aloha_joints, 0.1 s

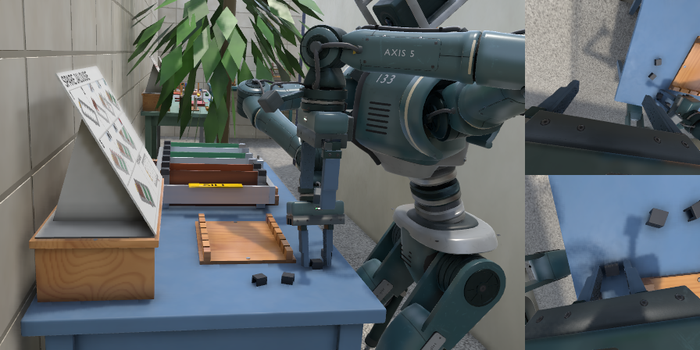R joints 87 -4 -110 107 -104 58 20, 262 135 16, -3 26 -97, 100 8 -1, 37. L joints -13 105 25 122 108 -92 37, 338 362 224, 0 1 -100, 0 -100 -1, 110. Torso joints 360. Base. Camera 550 1095 417, -17 -96 -22, -99 16 5
[-0.230, 1.841, 0.431, 2.127, 1.889, -1.600, 0.650, 1.00, 1.511, -0.065, -1.914, 1.859, -1.817, 1.014, 0.343, 0.34, 0.360, 0.000, 0.000, 0.000]

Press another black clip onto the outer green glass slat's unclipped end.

[-0.231, 1.840, 0.430, 2.128, 1.887, -1.598, 0.650, 1.00, 1.550, -0.053, -1.882, 1.870, -1.767, 1.030, 0.323, 0.31, 0.361, 0.000, 0.000, 0.000]
